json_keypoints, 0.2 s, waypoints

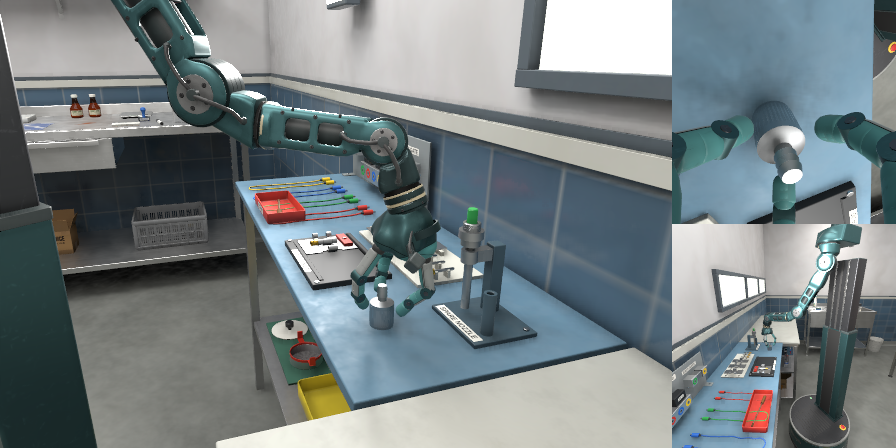R 286 -369 48, -5 27 -96, -16 95 28, 52, tips 0 -34 152, 30 17 153, -30 17 153. Base. Camera -304 -742 406, 74 59 -32, 62 -79 0
{"arm": {"points": [291.7, -401.7, 163.4, 291.8, -403.0, 38.2, 280.4, -334.8, 58.2], "thumb": [0.0, -34.2, 152.2], "index": [29.9, 17.3, 152.6], "middle": [-29.6, 17.1, 152.6]}, "base": [0.0, 0.0, 0.000]}

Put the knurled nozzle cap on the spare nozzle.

{"arm": {"points": [291.4, -401.3, 148.5, 291.8, -403.3, 23.2, 280.5, -334.8, 42.8], "thumb": [0.0, -34.3, 152.2], "index": [29.9, 17.6, 152.6], "middle": [-30.1, 17.3, 152.6]}, "base": [0.1, 0.0, 0.000]}
